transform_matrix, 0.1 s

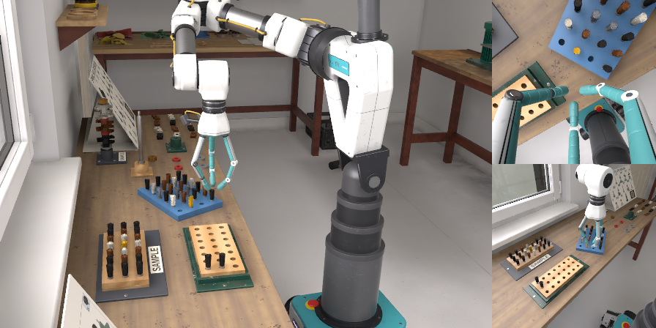R 386 -96 100, 0 1 -100, -92 -39 -1, 21, tips 0 -17 199, 15 8 199, -15 8 199. Base. Camera 690 1234 700, -26 -89 -37, -96 27 2
matrix: 0.386 -0.923 0.005 0.386 -0.923 -0.386 0.008 -0.096 -0.005 -0.007 -1.000 0.100; gripper: 0.021; thumb: 0.000 -0.017 0.199; index: 0.015 0.008 0.199; middle: -0.015 0.008 0.199
base: 0.000 0.000 0.000

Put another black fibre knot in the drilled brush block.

matrix: 0.345 -0.939 0.002 0.376 -0.939 -0.345 0.001 -0.154 0.000 -0.002 -1.000 0.092; thumb: 0.000 -0.016 0.199; middle: -0.014 0.008 0.199
